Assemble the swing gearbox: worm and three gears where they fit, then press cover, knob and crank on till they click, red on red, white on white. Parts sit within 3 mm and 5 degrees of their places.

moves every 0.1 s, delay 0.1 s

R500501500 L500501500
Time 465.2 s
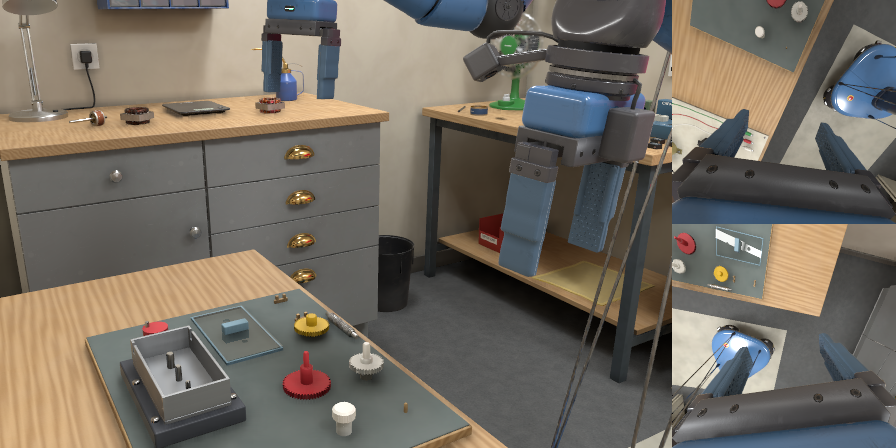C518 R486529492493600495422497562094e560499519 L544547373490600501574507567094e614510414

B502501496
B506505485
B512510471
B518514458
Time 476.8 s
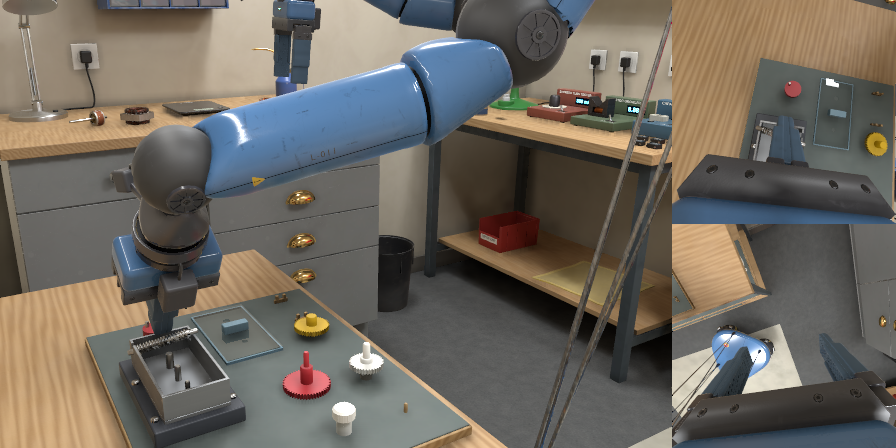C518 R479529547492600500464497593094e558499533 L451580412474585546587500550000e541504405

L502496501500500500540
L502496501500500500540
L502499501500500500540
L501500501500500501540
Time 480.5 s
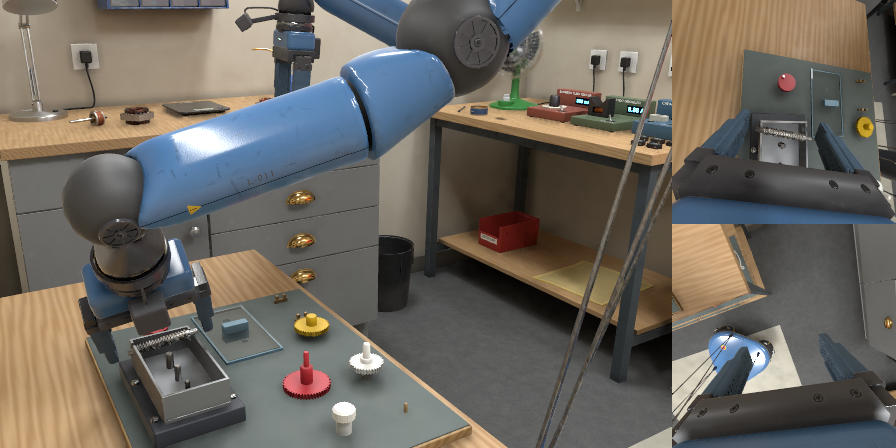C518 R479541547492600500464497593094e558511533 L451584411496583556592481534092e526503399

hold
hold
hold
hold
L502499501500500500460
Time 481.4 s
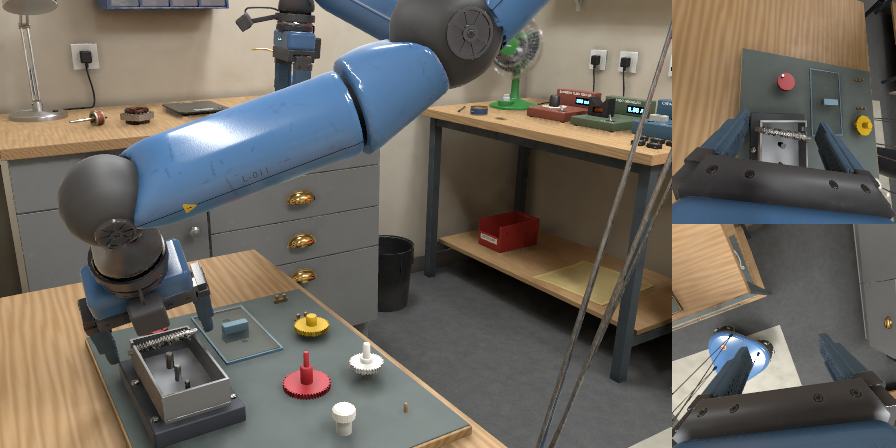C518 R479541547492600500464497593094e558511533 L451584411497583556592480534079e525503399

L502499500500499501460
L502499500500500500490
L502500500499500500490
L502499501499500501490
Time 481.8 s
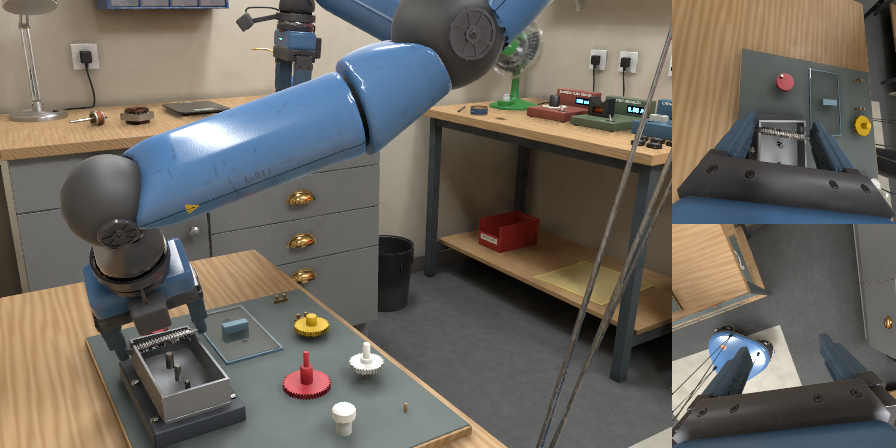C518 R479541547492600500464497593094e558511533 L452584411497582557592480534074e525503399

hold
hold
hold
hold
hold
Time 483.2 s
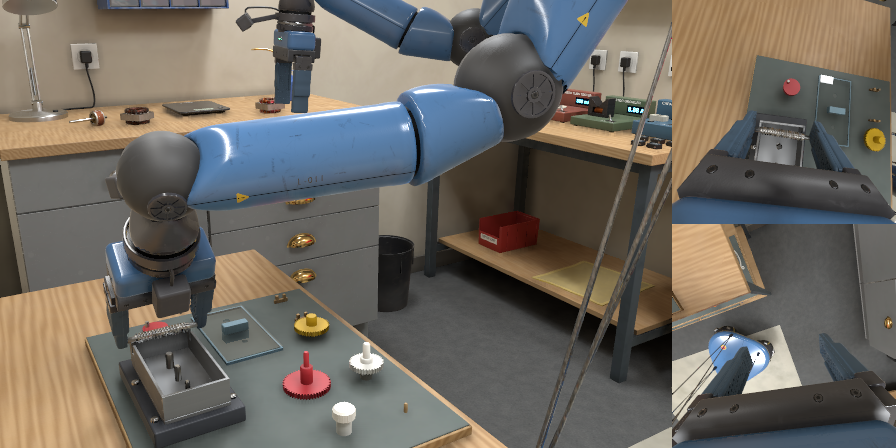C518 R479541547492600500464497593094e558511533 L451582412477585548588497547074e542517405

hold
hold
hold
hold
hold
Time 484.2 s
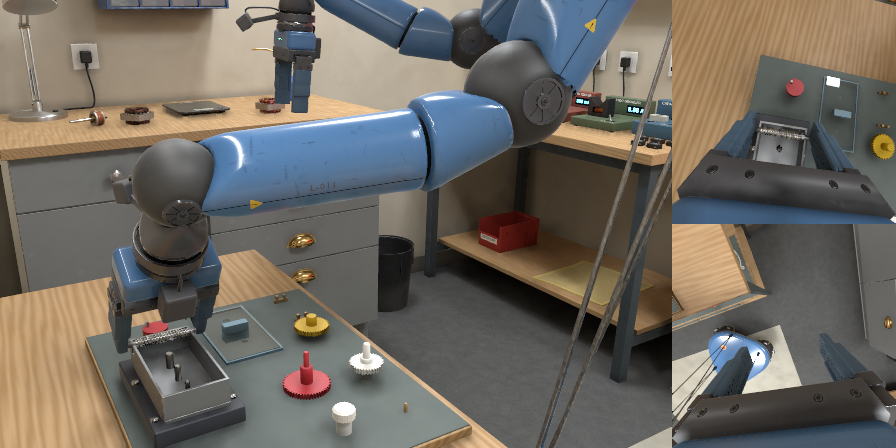C518 R479541547492600500464497593094e558511533 L451585412474585546586499550074e543518405

L501503501
hold
hold
L502500501499500500513
hold
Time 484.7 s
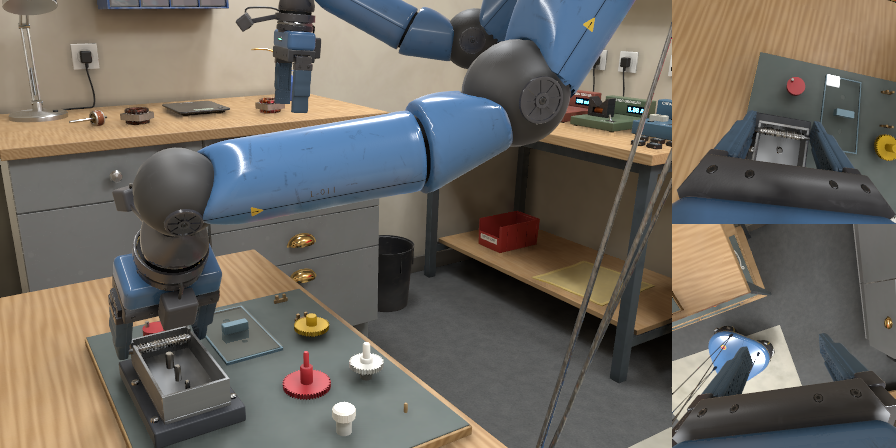C518 R479541547492600500464497593094e558511533 L451586412474585546586499550074e543517405

hold
hold
hold
hold
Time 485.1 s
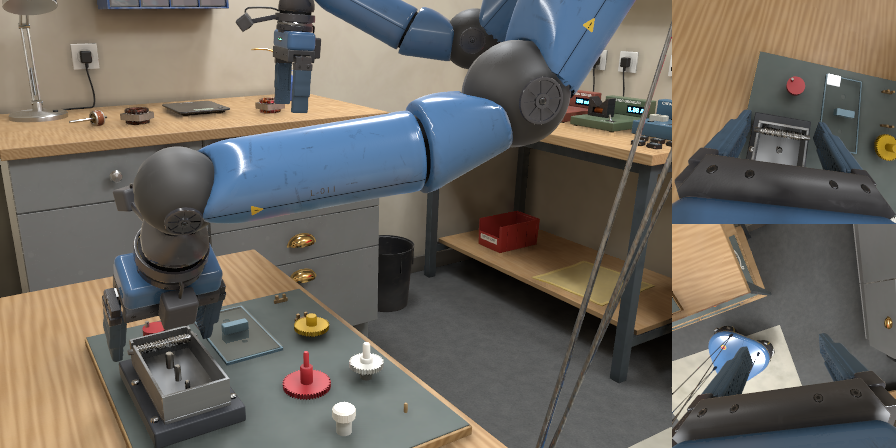C518 R479541547492600500464497593094e558511533 L451586412474585545586500550087e543517405

L502493501
L503485500
L510482499500499501500
L518481497500497500500
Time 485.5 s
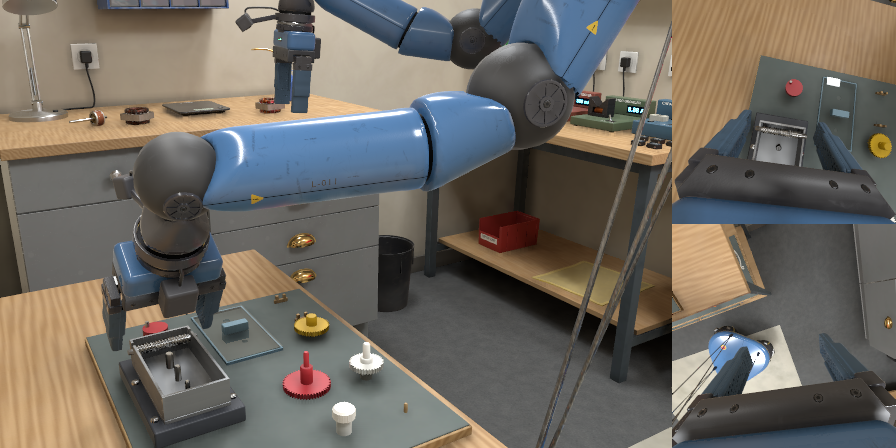C518 R479541547492600500464497593094e558511533 L452580412473585545586500551087e546519406

L526483495500494500500
L533488493500492500500
L541496491500491500500
L546503489500490500500
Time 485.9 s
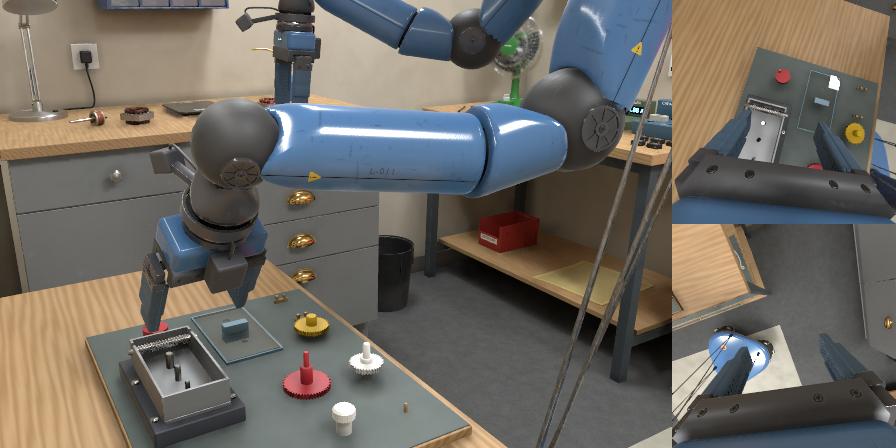C518 R479541547492600500464497593094e558511533 L464575409469585542581500559087e557524408

L548507489500489500500
L547508490500489500500
L541508491500491500500
L533507493500492500500
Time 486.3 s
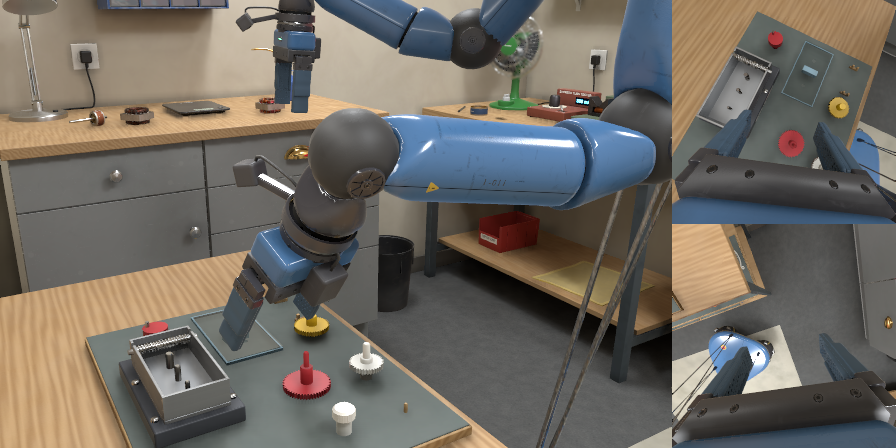C518 R479541547492600500464497593094e558511533 L484578404462585537570500571087e579529413

L524505495500494500500
L516503497500497500500
L508502499500499500500
hold
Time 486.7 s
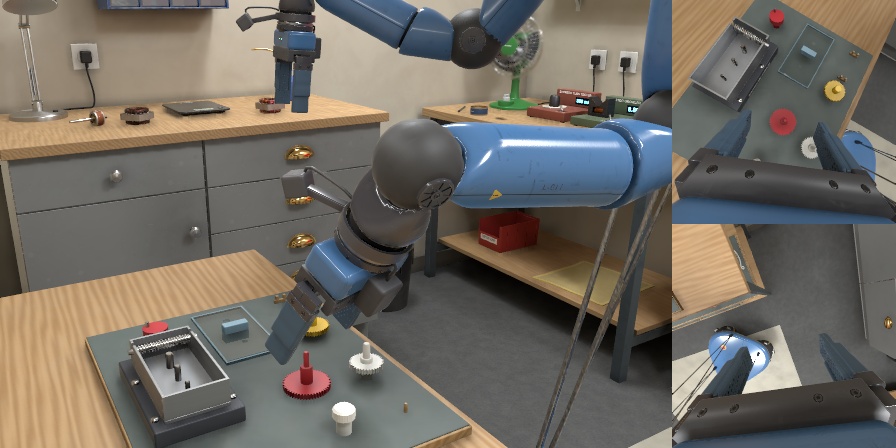C518 R479541547492600500464497593094e558511533 L493579402459585534564500577087e590530418

hold
hold
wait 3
L501501500
hold
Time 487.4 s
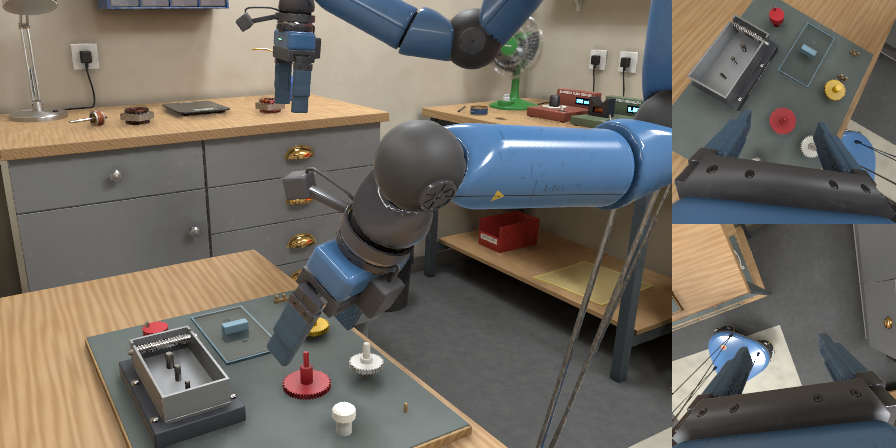C518 R479541547492600500464497593094e558511533 L493579401459585534564500576087e590530418

hold
hold
L500502502500500500460
L498505504500500500460
L497508505500500500460
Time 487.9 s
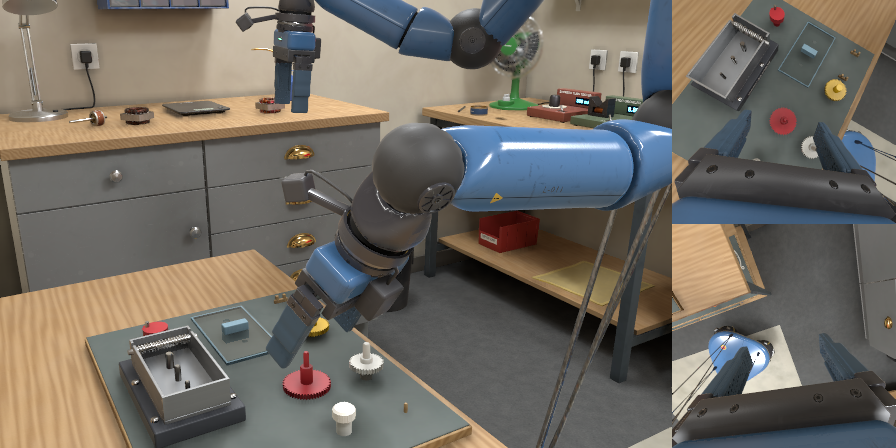C518 R479541547492600500464497593094e558511533 L493581402460585534564500576079e589530418

L496511506500500500460
L496512507500500500469
L496511506
L497508505
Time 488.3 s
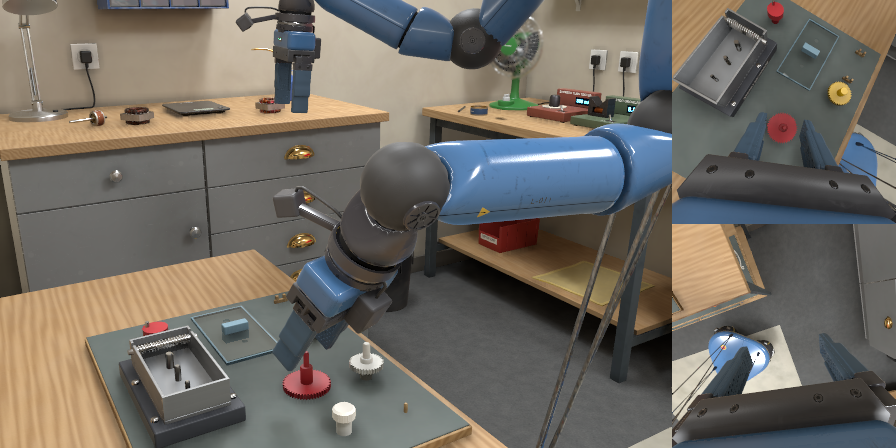C518 R479541547492600500464497593094e558511533 L490586404460585534564500576040e588530417

L498505503
hold
L501500501
hold
hold
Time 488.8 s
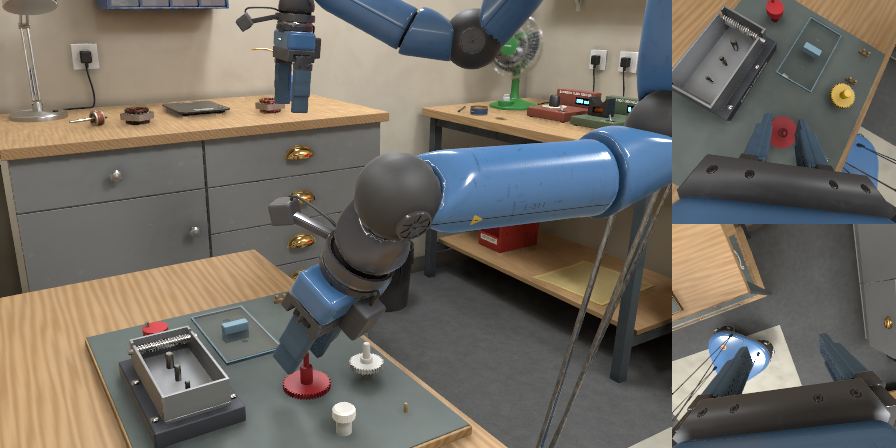C518 R479541547492600500464497593094e558511533 L489587405460585534564500576033e588530417

hold
L501500501500500500466
hold
hold
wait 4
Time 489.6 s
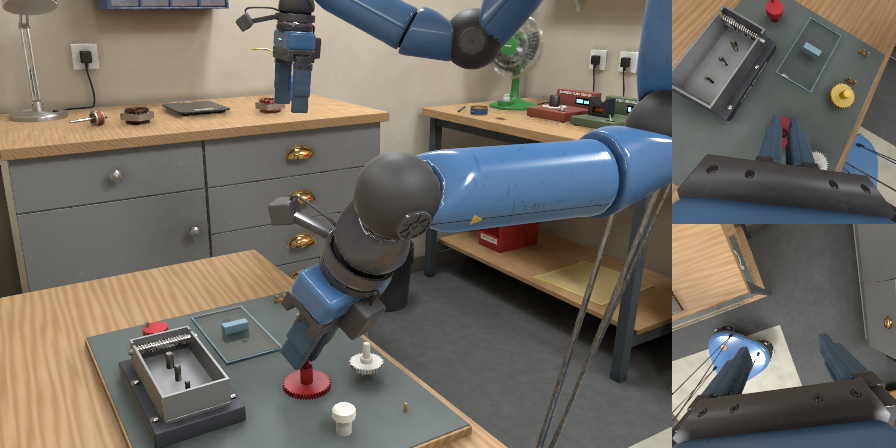C518 R479541547492600500464497593094e558511533 L489587405460585534564500576005e588530417

hold
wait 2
L501495500
L500488500500499500500
L495481498500498500500
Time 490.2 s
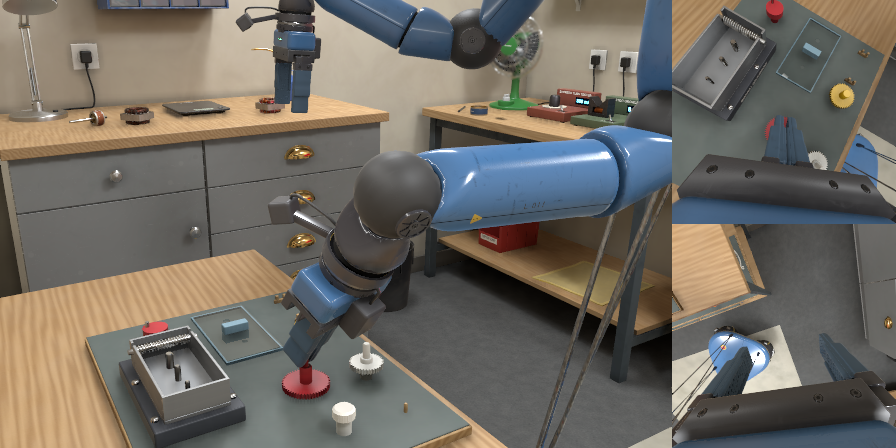C518 R479541547492600500464497593094e558511533 L489585405460585534564500577004e588530417

L488477496500497500500
L480476492500496500500
L473478488500495500500
L465485485500494500500
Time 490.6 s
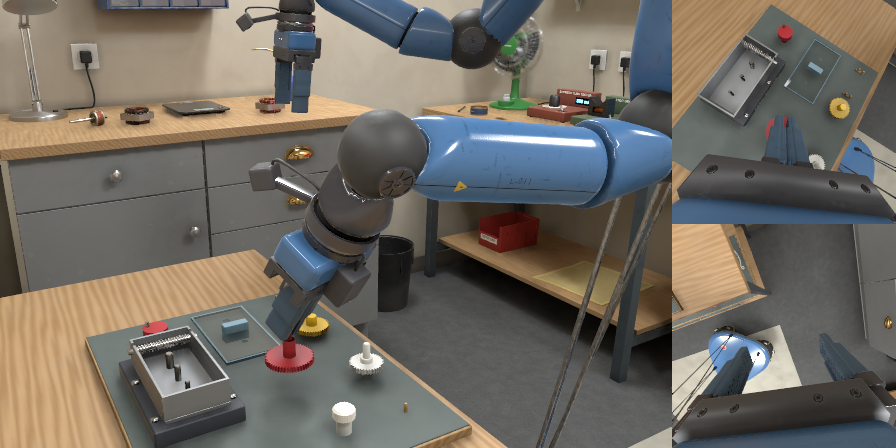C518 R479541547492600500464497593094e558511533 L484576402458585532561500579004e583529415

L462493484500493500500
L465499485499494501500
L471502487499495501500
L480504491
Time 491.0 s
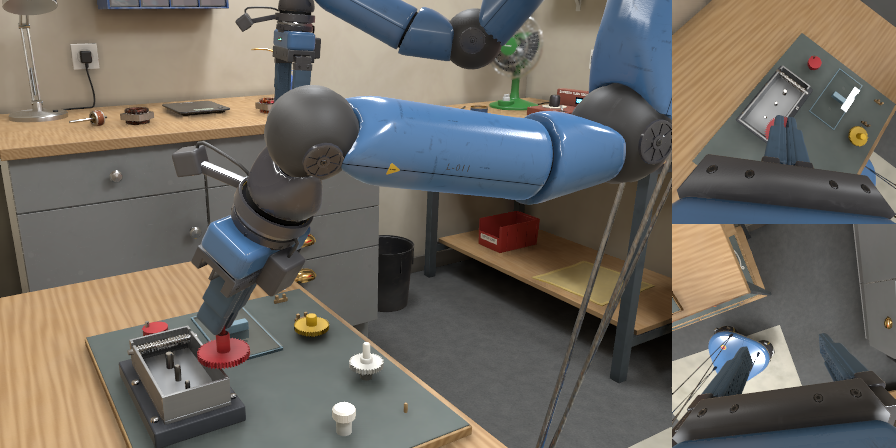C518 R479541547492600500464497593094e558511533 L467572395456585528553500585004e569527409

L488503495500498500500
L495502498
hold
hold
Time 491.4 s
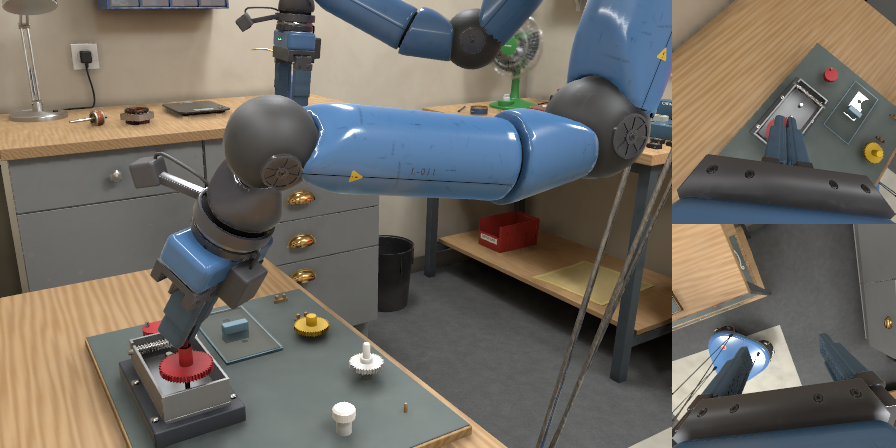C518 R479541547492600500464497593094e558511533 L461574392455585527550500587004e563526407

hold
hold
L502505501
L502511501
L501513501500500501500
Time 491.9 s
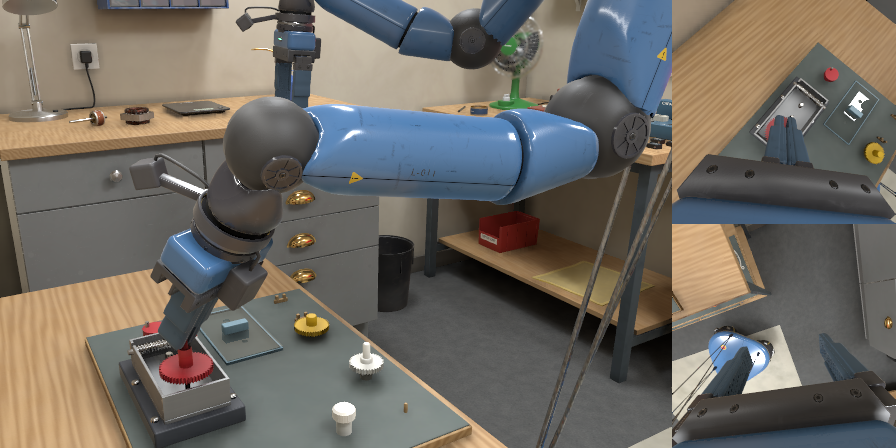C518 R479541547492600500464497593094e558511533 L461576392455585527550500586004e563526407

L501512501
L502511501
L502508501
L502504501
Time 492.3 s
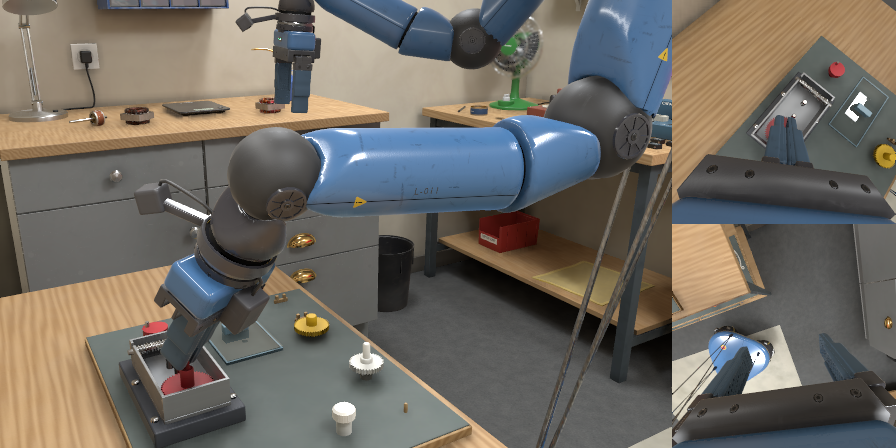C518 R479541547492600500464497593094e558511533 L461581392454584527550500586004e563526407

hold
hold
L502501501500500500518
hold
hold
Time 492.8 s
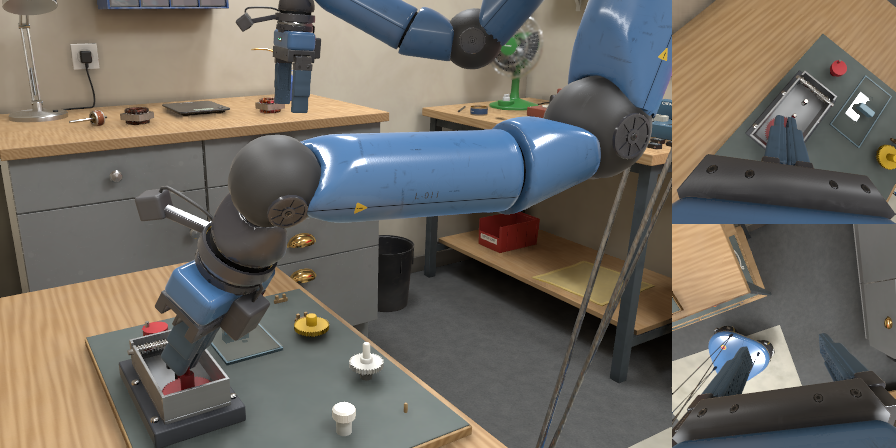C518 R479541547492600500464497593094e558511533 L461581392454584527550500587005e563526407

hold
hold
hold
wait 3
L501493501
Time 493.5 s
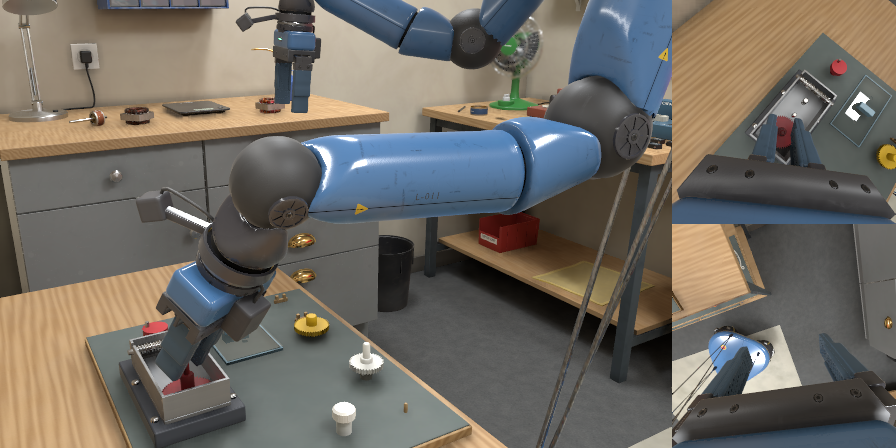C518 R479541547492600500464497593094e558511533 L461581392454585527550500587022e563526407

L502486502
L506483506500501500500
L511482512500502500500
L516484518500504500500
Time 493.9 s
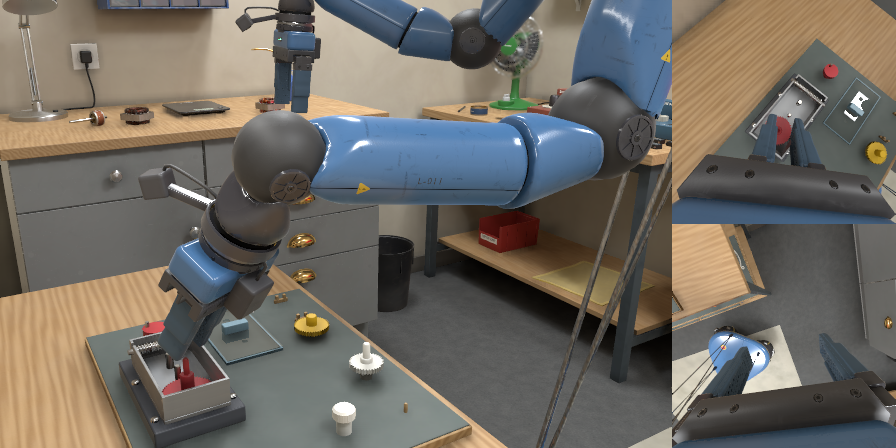C518 R479541547492600500464497593094e558511533 L462575394454585527551500586022e564526408

L521489524500506500500
L526497529500508500500
L529504533500509500500
L531508535500509500500
